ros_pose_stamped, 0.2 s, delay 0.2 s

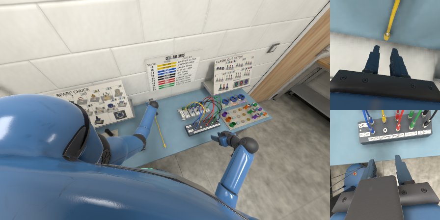R 483 -184 1034, 40 40 -82, 70 -71 0, 45. L 652 393 920, 55 44 -71, -63 77 0, 26. Base. Head 22 55. Camera 98 27 1733, 53 21 -82, 37 -93 0
right_pose: {position: {x: 0.4832, y: -0.1844, z: 1.0339}, orientation: {x: -0.883, y: -0.361, z: -0.276, w: 0.115}}
right_gripper: {position: 0.0449}
left_pose: {position: {x: 0.6521, y: 0.3932, z: 0.9200}, orientation: {x: -0.311, y: 0.870, z: 0.126, w: 0.360}}
left_gripper: {position: 0.0265}
base: {forward: 0.0000, left: 0.0000, turn_left: 0.000}
head: {pan: 0.383, tilt: 0.959}

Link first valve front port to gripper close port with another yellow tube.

right_pose: {position: {x: 0.4826, y: -0.1846, z: 1.0342}, orientation: {x: -0.883, y: -0.361, z: -0.276, w: 0.115}}
left_pose: {position: {x: 0.6548, y: 0.3957, z: 0.9149}, orientation: {x: -0.312, y: 0.870, z: 0.126, w: 0.360}}
base: {forward: 0.0000, left: -0.0001, turn_left: 0.000}
head: {pan: 0.382, tilt: 0.959}
